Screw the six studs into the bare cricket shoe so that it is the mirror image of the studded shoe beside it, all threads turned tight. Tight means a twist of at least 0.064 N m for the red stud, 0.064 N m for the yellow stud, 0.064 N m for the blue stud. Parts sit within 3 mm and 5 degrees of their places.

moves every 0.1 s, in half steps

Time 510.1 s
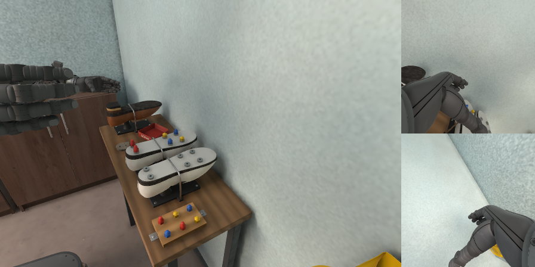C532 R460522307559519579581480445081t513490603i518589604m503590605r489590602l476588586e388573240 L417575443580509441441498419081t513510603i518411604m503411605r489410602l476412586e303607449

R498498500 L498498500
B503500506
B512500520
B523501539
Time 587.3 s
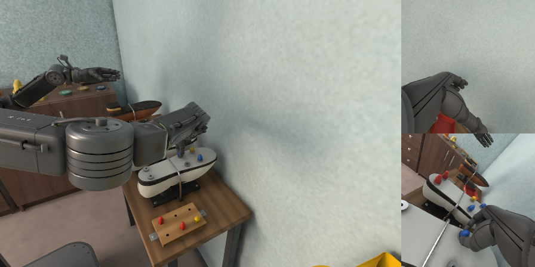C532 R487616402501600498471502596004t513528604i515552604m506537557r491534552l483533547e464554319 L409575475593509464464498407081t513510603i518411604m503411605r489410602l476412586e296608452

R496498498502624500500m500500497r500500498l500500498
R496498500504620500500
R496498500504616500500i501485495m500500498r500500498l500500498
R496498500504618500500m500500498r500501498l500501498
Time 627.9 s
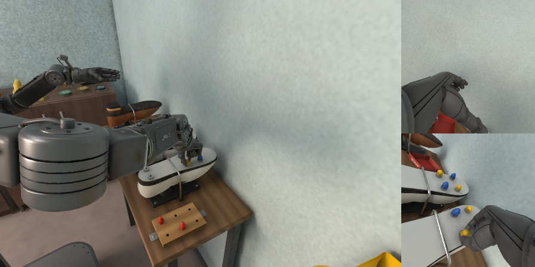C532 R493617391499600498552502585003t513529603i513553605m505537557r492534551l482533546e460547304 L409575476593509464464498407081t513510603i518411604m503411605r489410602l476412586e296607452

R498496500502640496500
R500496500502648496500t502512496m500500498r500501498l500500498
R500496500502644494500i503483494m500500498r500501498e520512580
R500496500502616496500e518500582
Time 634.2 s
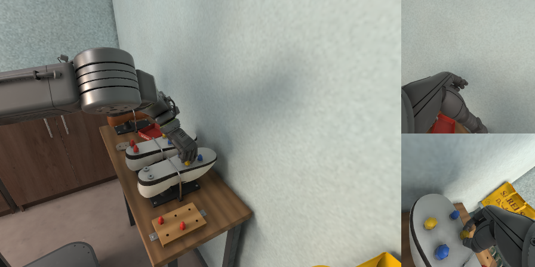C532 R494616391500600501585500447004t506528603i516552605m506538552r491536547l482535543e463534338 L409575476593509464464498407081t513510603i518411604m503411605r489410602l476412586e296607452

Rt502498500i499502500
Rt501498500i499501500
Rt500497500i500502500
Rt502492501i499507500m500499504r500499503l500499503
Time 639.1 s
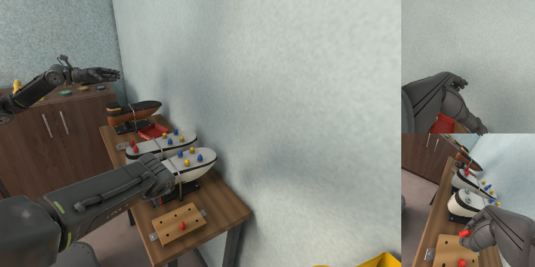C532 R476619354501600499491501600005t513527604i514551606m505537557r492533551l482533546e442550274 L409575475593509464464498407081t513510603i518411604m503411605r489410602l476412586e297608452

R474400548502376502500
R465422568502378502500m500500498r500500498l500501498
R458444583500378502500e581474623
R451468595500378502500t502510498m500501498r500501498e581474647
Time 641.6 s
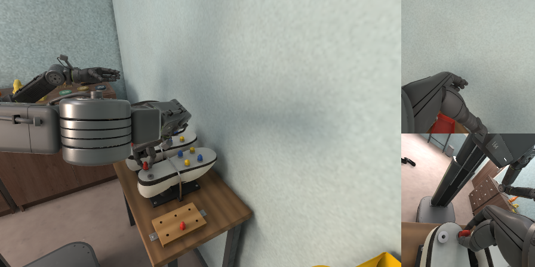C532 R462616384500600500401500511005t514527605i513551606m505538553r491536547l482535543e464545320 L409575475593509464464498407081t513510603i518411604m503411605r489410602l476412586e297608452

R498502500500556500500e493492459
R498500500500598500500
R498500498500632500500
R498500498502646500500t500512496i501489496
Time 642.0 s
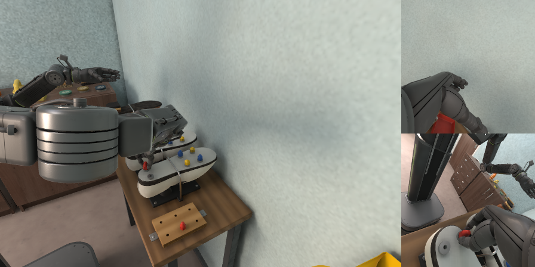C532 R462616384501600499419502559005t513527605i513551606m505538553r491536547l482535543e462543311 L409575475593509464464498407081t513510603i518411604m503411605r489410602l476412586e297608452

R498502498502646500500e464506393
R498502498502640500500
R498500498504632500500e469508429
R496500500504624500500t502512497i502487496e474520446 Le504498500
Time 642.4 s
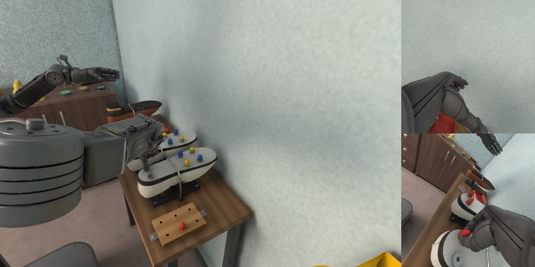C532 R462616384501600497482503598005t512528604i513552606m505538553r491536547l482535543e457543296 L409575476593509464464498407081t513510603i518411604m503411605r489410602l476412586e297608452

R494500500504622500500e479542458 Le502500498
R496502500504630500500
R498500500504636498500
R500498500506620496500t505511497
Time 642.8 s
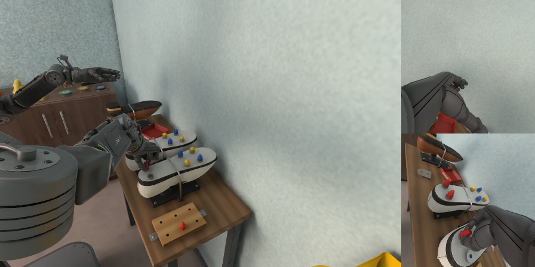C532 R461616384499600497541503591004t511529604i513552606m505538553r491536547l482535543e455549292 L409575475593509464464498407081t513510603i518411604m503411605r489410602l476412586e297608452

R500498500506590496500
R500498500504554496500t505509497i502487496
hold
R498500500t503509497i502489496
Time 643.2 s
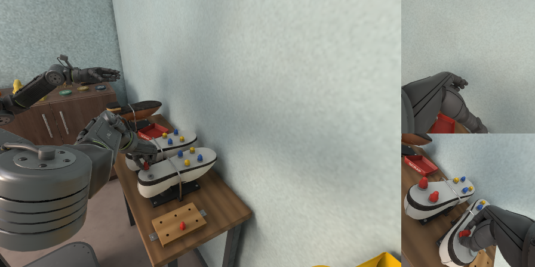C532 R462616384500600500574500568005t513527604i513552606m505538553r491536547l482535543e457552295 L409575475593509464464498407081t513510603i518411604m503411605r489410602l476412586e297608452

Rt502510497
Rt502512496i502488496
hold
R498500500500502500500t501505499i501494499
R498500500500506500500t500499500i500499500
R498500500500498500500t500498500i500501500
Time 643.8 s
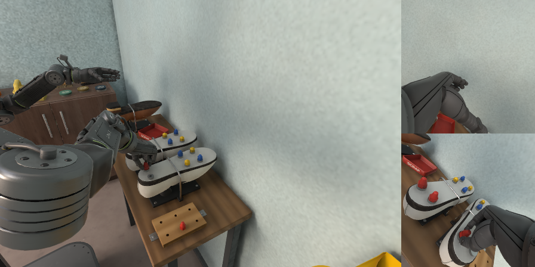C532 R462616384500600500575500567006t513527605i513552606m505538553r491536547l482535543e457552296 L409575475593509464464498407081t513510603i518411604m503411605r489410602l476412586e297608452

R496498500500482500500i500501500
R496498498500444500500t501498500i500502500
R496500498498404502500t501497500i500503499
R498500498500378502500t500495500i500505499m500500503r500500501l500499501
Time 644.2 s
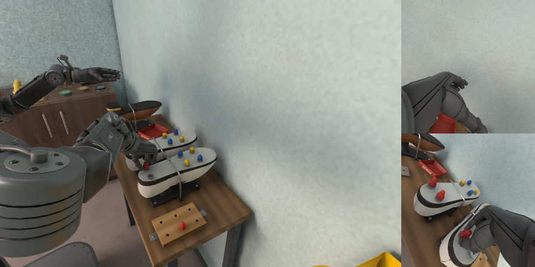C532 R461616384500600498557501582010t513524604i513555606m505538553r491536547l482535543e455551292 L409575476593509464464498407081t513510603i518411604m503411605r489410602l476412586e297608452

R500498498502370500500i500504499m500499506r500498505l500498504
R502494500504370500500m500498506r500499504l500499503
R504494502504370500500m500499506r500499506
R504492504506366500500i500499500m500500504l501499503
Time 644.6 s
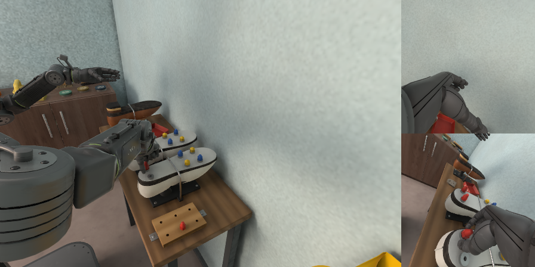C532 R461616383500600497489503599015t513520604i513559605m505536559r491534551l481534546e455549292 L409575475593509464464498407081t513510603i518411604m503411605r489410602l476412586e297608452

R500494504506358502500m500500502r500499504
R496494504506354502500t500503500m500500502l501499504e537512591
R496494504504362504500t500505500i500494500
R496496504502380502500i500491500
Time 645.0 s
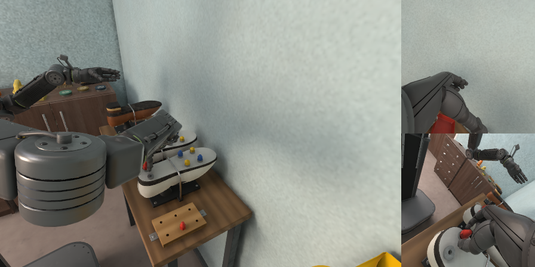C532 R462616384501600500423501564012t513522604i513557605m505536562r491534555l482532550e460551304 L409575475593509464464498407081t513510603i518411604m503411605r489410602l476412586e297608452

R496496502500416502500t500504500i500496500
R496498500500448500500t499504500i500496500
R498498498500472500500t500501500i500499500e506494527
R498498498500490500500t500507498i501493498m500500499r500500499l500501499
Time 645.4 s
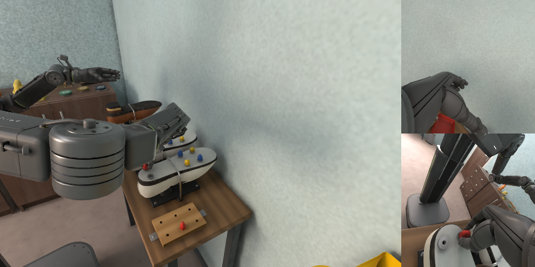C532 R461616384500600500405500530007t513525605i513552605m505536563r491533555l482532550e463552312 L409575476593509464464498407081t513510603i518411604m503411605r489410602l476412586e297608452

R498500498500536500500t501513495i502487495m500500497r500500498l500500498
R498500498498584498500t501517494i503483494r500500497l501500498e485488437
R498500498500624498500m500500497l501500498
R498498498500640500500i503484494m500500497r500500498l501500498
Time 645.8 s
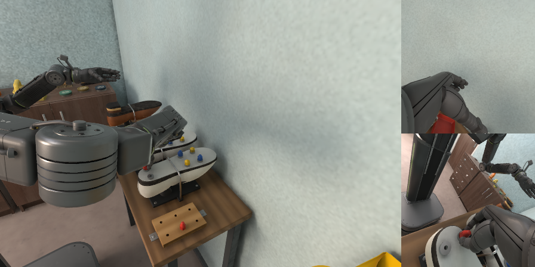C532 R462616384501600499419502559004t512527604i513551605m506536560r491533553l483533548e461550306 L409575476593509464464498407081t513510603i518411604m503411605r489410602l476412586e297608452

R498498498502640500500r500500498l500500498
R498500498502636500500t503516495m500500497r500500498l500500498e467484429
R496500498504630500500r500500498l500500498
R496500498504626500500e479510460 Le500496500
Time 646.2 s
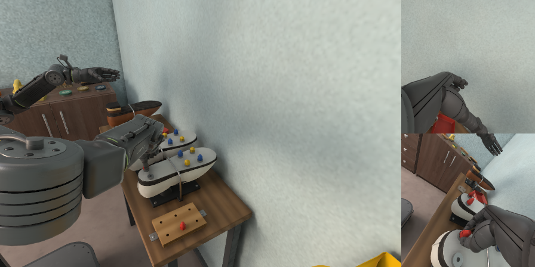C532 R462616384501600497482503598004t511528604i514551605m506536556r492533551l482533546e456547293 L409575476593509464464498407081t513510603i518411604m503411605r489410602l476412586e297608452

R496500500504626500500t505515495m500500497r500501498l500501498
R496500500504634498500
R498498500504630496500
R500496500506604496500
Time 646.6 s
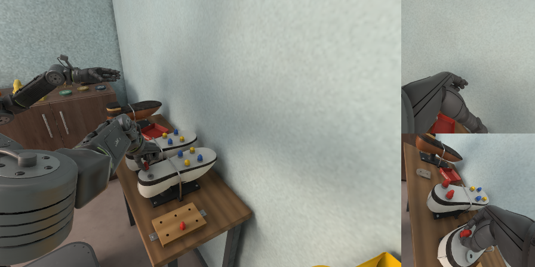C532 R461616384499600498550502587003t511528604i514552605m506536554r492534549l482534544e455551292 L409575476593509464464498407081t513510603i518411604m503411605r489410602l476412586e297608452

R498498500504572496500t504508497i501489496m500501500
R498498500502542498500t500502500i500498500m500500501
R498498500500518498500t499500500i500501500
R498498500500492498500t499499500i500502500
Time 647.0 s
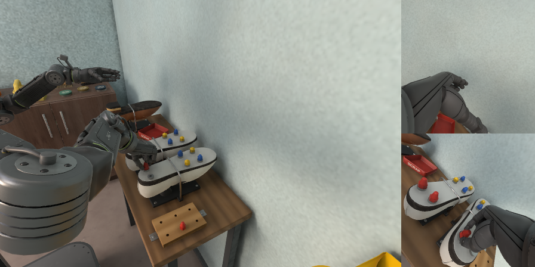C532 R461616384500600500575500567005t511527604i514553606m506536554r492534549l482534544e457553295 L409575475593509464464498407081t513510603i518411604m503411605r489410602l476412586e297608452

R498500500500458500500t499498500i500502500
R498502498498416500500t500498500i500502500
R498500498498384502500t500497500i500503500
R500498498500370500500
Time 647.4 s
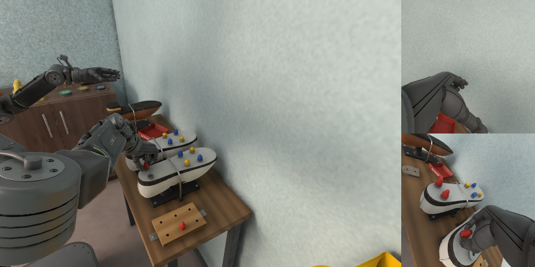C532 R461617384499600498547502588009t511525604i514556606m506536554r492534549l482534544e455552291 L409575475593509464464498407081t513510603i518411604m503411605r489410602l476412586e297608452

R502496500504370500500
R504494502506370500500
R502494502506368500500t501499500m500500502r500500502l500500501
R500494504504360502500t501498500i499501500m500500505r500498503l500499503
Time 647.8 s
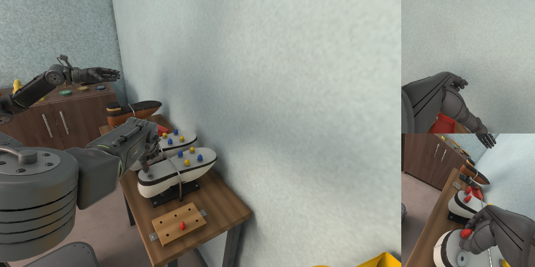C532 R462617383501600498477502597011t511523604i514557605m506536555r492534549l482534544e456550293 L409575475593509464464498407081t513510603i518411604m503411605r489410602l476412586e297608452

R498494504504354502500t502501500i499499500m500500508r500500507l500499506
R496494504504352502500t501505500i499495500e538510601
R494496502502354502500t501505500
R496496502502384502500i500494500r500500501e527498596
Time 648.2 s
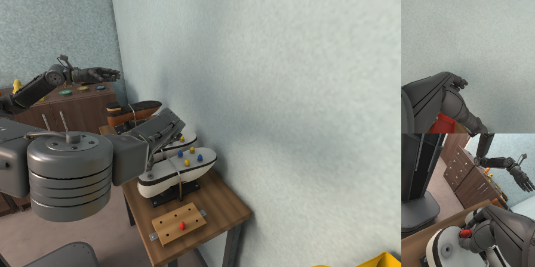C532 R462616384501600500414501552008t512525604i513555606m506536562r492534555l482533550e461552307 L409575475593509464464498407081t513510603i518411604m503411605r489410602l476412586e297608452

R496496500500424502500t500501500i500497499
R498496498498460500500t501508498i502491497m500500498r500500498l501500499
R498498498498480500500t501515495i502486494m500500497l501500498
R498498498498520500500t502517494i503485494r500500497
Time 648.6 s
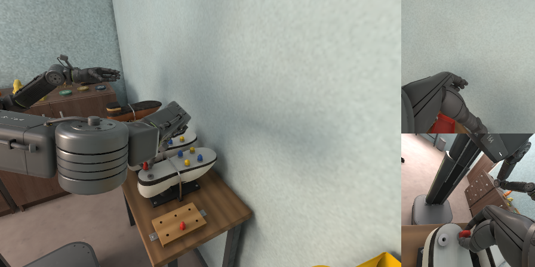C532 R461616384500600500402500521006t513526604i513551605m506536562r492534555l482533549e463552315 L409575476593509464464498407081t513510603i518411604m503411605r489410602l476412586e297608452

R498500498500572500500t502518494i503485494m500500497l501500498e488496447
R498498498500618498500m500500497r500500498l501500498
R496498496500642498500r500500498
R498498496502646500500m500500497r500500498l500500498
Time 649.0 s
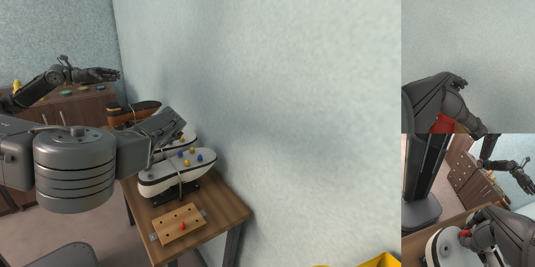C532 R462616384501600499423502564004t511527604i515551605m506536558r492534552l483533547e460551304 L409575475593509464464498407081t513510603i518411604m503411605r489410602l476412586e296608452

R498500498502644500500e465484413
R498500498502640500500t505516494i501484494m500500497r500500498l500500498
R494498500504634500500
R494498500504630500500e480514466
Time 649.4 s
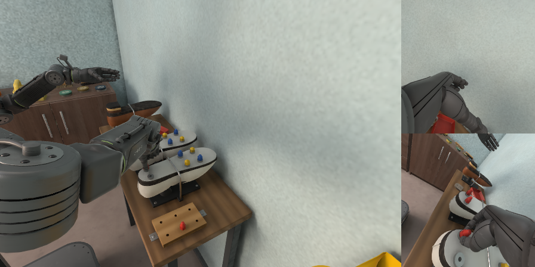C532 R462616384501600497490503599003t513528604i513552605m506537554r492534550l482533545e455549292 L409575476593509464464498407081t513510603i518411604m503411605r489410602l476412586e296607452

R494498500504634500500t503514495m500501498r500501498l500501499
R496498500504634498500
R498496502506616496500
R498496502506588494500t503510497i502487496
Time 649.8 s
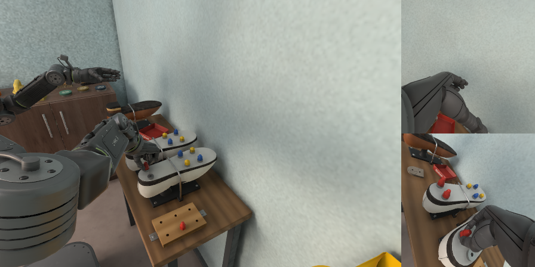C532 R461616384499600498557502582004t512529604i513552605m506537553r492534548l482534544e455553292 L409575476593509464464498407081t513510603i518411604m503411605r489410602l476412586e297609453

R498496500504556496500t501504499i501496499
R498498500502534498500t499500500i500501500m500500501r500500501
Rt500499500i500502500
Ri500502500
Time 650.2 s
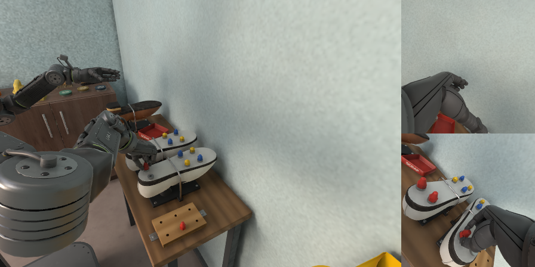C532 R461616384500600500576500565007t511527604i513554605m506537553r492534549l482534544e457554295 L409575475593509464464498407081t513510603i518411604m503411605r489410602l476412586e297609453

Rt501498500i500502500
Rt501497500i500503500
hold
Rt500497500m500499502r500500502l500500501
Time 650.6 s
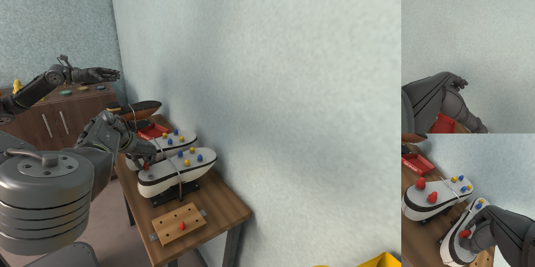C532 R461616384500600500576500565011t512524604i513557605m506538553r492534549l482534544e457554296 L409575475593509464464498407081t513510603i518411604m503411605r489410602l476412586e297609453

R498498500500474500500m500499505r500500503
R498500498498430500500t500498500r500500503l500499504
R498500498498392502500t500498500m499500505r499500503l500499503
R498500496500374500500m499500504r499500503e484474469
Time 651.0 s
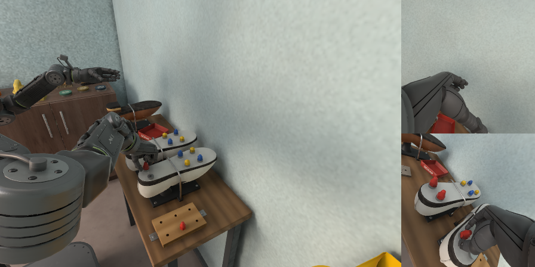C532 R461617384500600498555502583013t512522604i513558605m506536559r492534552l482533547e455553292 L409575476593509464464498407081t513510603i518411604m503411605r489410602l476412586e297609453

R500496498504372500500m500500504r500500502l500500501
R502494500504374500500m500500502r500500502l500500501
R504494502504374500500l500500501
R502496504504368502500l500500501
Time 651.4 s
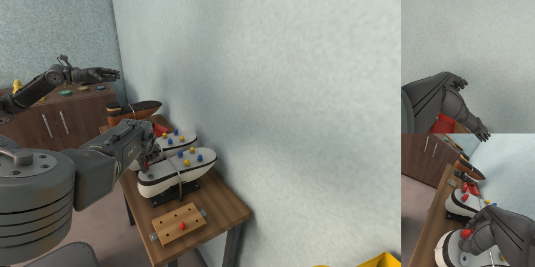C532 R461617383500600497497503600013t512521604i513558605m505536562r492534554l482533548e455550292 L409575475593509464464498407081t513510603i518411604m503411605r489410602l476412586e297608452

R500496504504358502500l501500501
R496496504504352502500l501500501
R494494504504350502500i500499500e538514609
R494494502504372502500t501504500i500495500l500500501e531500599
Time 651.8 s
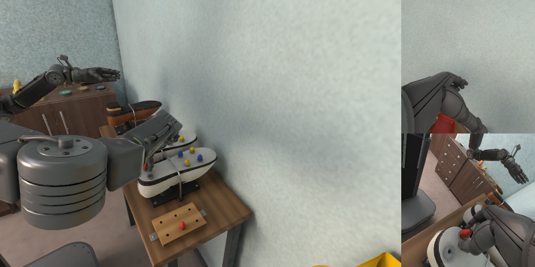C532 R462616384501600499422501562013t512521604i513558605m505536562r492534555l482533549e460552304 L409575475593509464464498407081t513510603i518411604m503411605r489410602l476412586e297608452

R496496502502404502500
R498496500500440502500t500504500i500495500
R498498498498464500500t500503500i500495500
R498498498498478500500t500503500
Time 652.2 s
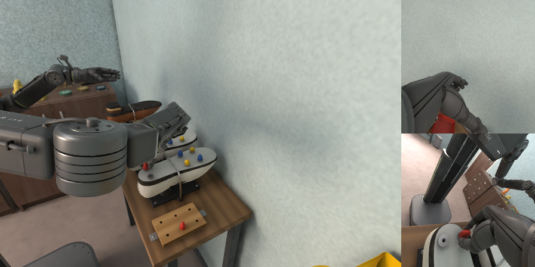C532 R461616384500600500403500523007t513525604i513552606m505536562r492534555l482533550e463552314 L409575476593509464464498407081t513510603i518411604m503411605r489410602l476412586e297608452

Rt500499500i500498499
R498500498500524500500t500507498i501492497r500500499l500500499
R498500498500574498500t501513496i502486495m500500498r500500497l501500498e488496445
R498500496500616498500t501518494i503483493m500500497
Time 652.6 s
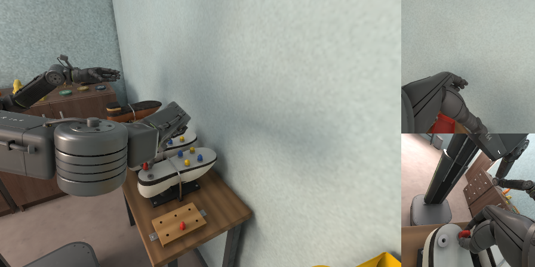C532 R461616384500600500405500530005t513526604i513550605m505536562r492534554l482533549e463552312 L409575476593509464464498407081t513510603i518411604m503411605r489410602l476412586e297608452

R498498496500640500500i503484494l501500498
R498498496502648500500m500500497r500500498l501500498e465482401
R500500498502650500500t504516495r500500498
R498500498502644500500i502483493m500500497r500500498l500500498
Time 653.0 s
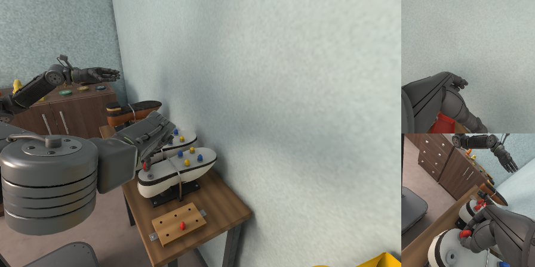C532 R462616384501600498445502583004t510527604i514551605m505536558r492534552l483533547e458549297 L409575475593509464464498407081t513510603i518411604m503411605r489410602l476412586e297608452

R496500498504636500500r500500498l500500498
R494500498506632500500e481518464 Le500500500
R496500498504634500500t504514495m500500498r500500498l500501498
R498498500506634498500
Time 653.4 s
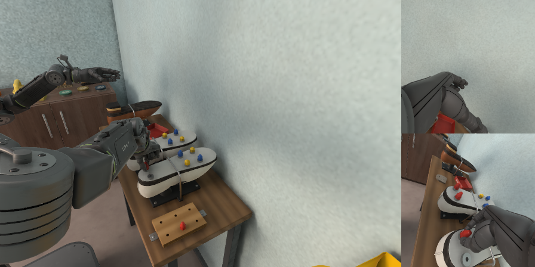C532 R461616384500600497516503599004t511528604i513551605m505536556r492534550l482533545e454550290 L409575476593509464464498407081t513510603i518411604m503411605r489410602l476412586e297608452

R498496500506616496500
R498496500506588496500t503509497i502487496m500500499
R498498500504556496500t500503499i500496499m500500501
R498498500t499500500i500501500m500500501r500500501l500500501
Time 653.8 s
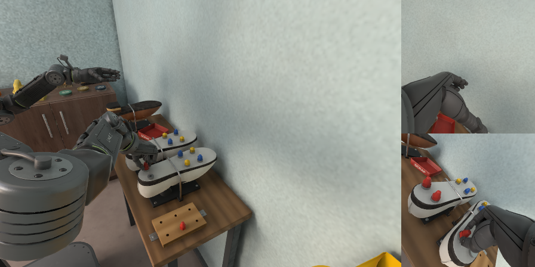C532 R462616384500600500572500570004t512527604i513552605m505537555r492534549l482534544e456554294 L409575475593509464464498407081t513510603i518411604m503411605r489410602l476412586e297608452

R496498500500498498500t499499500i500502500
R498498500500466500500t500499500i500502500
R498500498498424502500t500498500i500502500
R498500498498390502500t500497500i500504500
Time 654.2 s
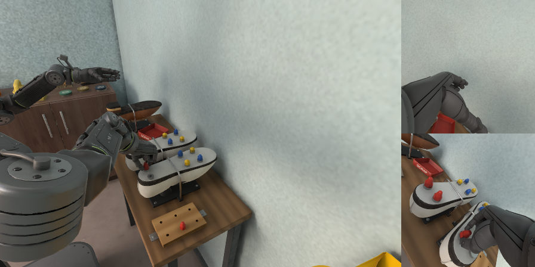C532 R461616384500600499563501577008t511526604i513555606m505537555r492534549l482534545e455553293 L409575475593509464464498407081t513510603i518411604m503411605r489410602l476412586e297608452

R498500498500372500500i500503500
R500496500502368500500
R504494500504370500500
R504494502504368500500t501499500m500500502r500500502l500500501e523494542
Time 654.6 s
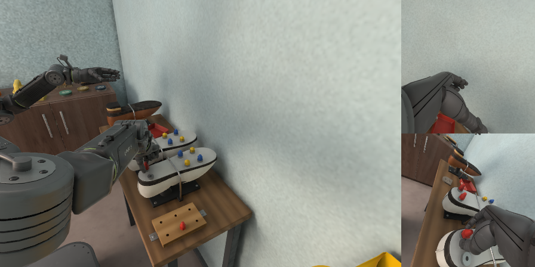C532 R461617383500600497498503600011t511523604i513558606m505537555r492534549l482534545e455551291 L409575475593509464464498407081t513510603i518411604m503411605r489410602l476412586e297608452

R502494504506362502500t501498501m500500504l501499502
R498494504506356502500m500500505l501498503
R496494504504352504500t501504501i500494500m500500505r500500505l500499505e538514601
R494496502502354502500e536504609
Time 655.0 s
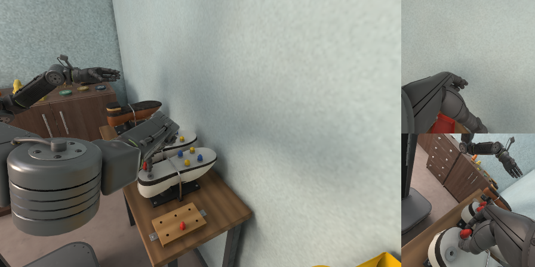C532 R462616384501600499429501571012t512522605i513557606m505536560r492534552l482532548e459552302 L409575475593509464464498407081t513510603i518411604m503411605r489410602l476412586e297608452

R494496502502376502500t501506500i500494500
R496498500500416502500t501503499i501496499r500500501
R498498500500452500500t501509497i501491497m500500499r500500499l500501499
R498498498498476500500t501515494i502486494m500500497r500500497l501500498
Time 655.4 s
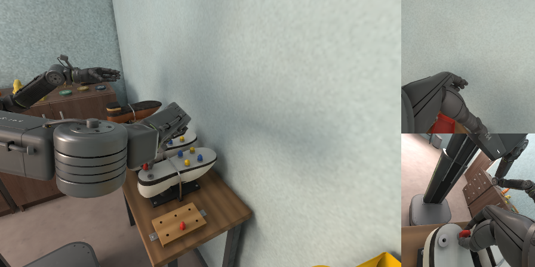C532 R462616384500600500403500523006t513526605i513552605m505536562r492534555l482533550e463552314 L409575476593509464464498407081t513510603i518411604m503411605r489410602l476412586e297608452

R496498498498512498500t501517494i503484494
R498498498498562500500t501518494i503484494m500500497l501500498e490494453
R498498498500608498500m500500497r500500498l501500498
R498498496500638500500r500500498e470486397
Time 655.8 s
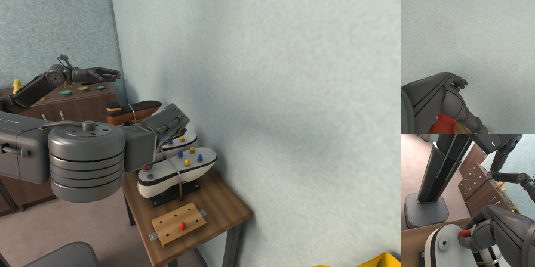C532 R462616384501600499410501543004t512527604i514551605m505537558r492534553l483533548e462552309 L409575476593509464464498407081t513510603i518411604m503411605r489410602l476412586e297608452

R498498498502646500500m500500497r500500498l500500498
R498498498502646500500
R498498498502640500500t504516494m500500497r500500498l500500498
R496498500504632500500
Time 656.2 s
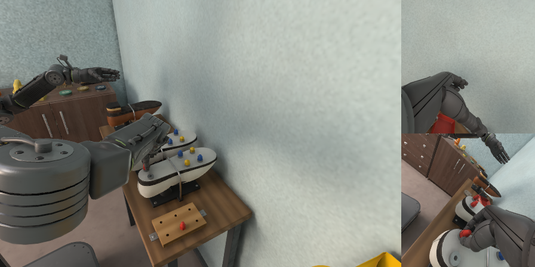C532 R462616384501600497468503595003t511528604i514552605m506537555r492534550l482533546e457549295 L409575476593509464464498407081t513510603i518411604m503411605r489410602l476412586e297608452

R494498500504626500500
R494498500504628498500m500501499r500501498l500501499e489520483
R496498500504634498500
R498496500506622496500
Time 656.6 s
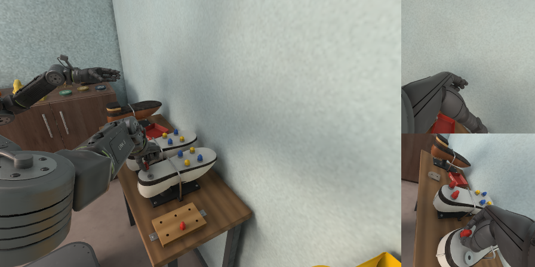C532 R461617384499600497537503593003t511529604i514552605m506537553r492534548l482533544e454551291 L409575476593509464464498407081t513510603i518411604m503411605r489410602l476412586e297609452

R500496502506598496500t505513496i502484494l500501499
R500496502504566496500t502506499i500493498
R498496500502540498500t499500500i500501500l500499500
R498498500t499500499l500499501
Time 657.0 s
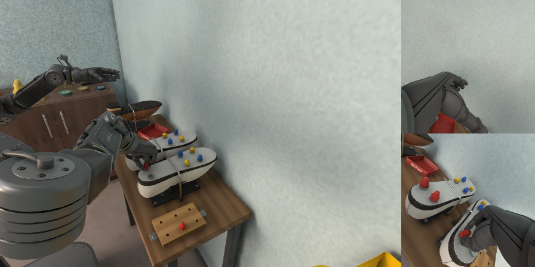C532 R462616384500600500574500568005t511527604i513552605m506538553r492534548l482534543e456554295 L409575475593509464464498407081t513510603i518411604m503411605r489410602l476412586e297609453

Rt499499499i500502500
Ri500502500
Rt500497500i500504500
Rt500497500
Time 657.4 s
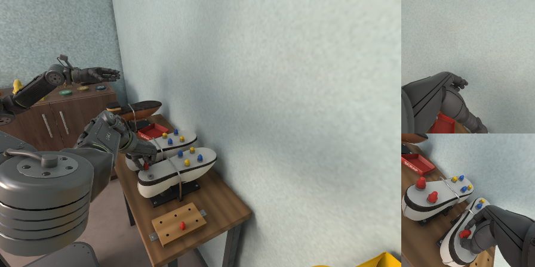C532 R461616384500600500576500565009t510525604i513556605m506538553r492534548l482533544e457554295 L409575475593509464464498407081t513510603i518411604m503411605r489410602l476412586e297609453

Ri500502500m500500501r500500501
R498498500500488500500t501497501m500499504r500499503l500500502
R496500500498450500500t502498501i499500500m500499506
R496500498498410500500m500499506r500500505
